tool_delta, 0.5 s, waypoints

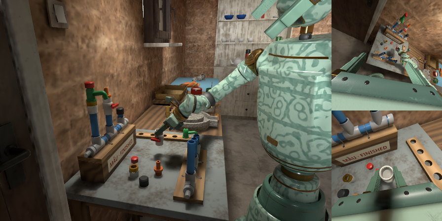R -33 382 864, -69 69 24, 33 0 95, 35. L 200 -43 445, -57 73 37, 13 -36 92, 110. Base. Camera 1242, 0 31 95, 100 1 0

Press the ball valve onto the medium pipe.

R517464425549502455490 L500500500 B500500500
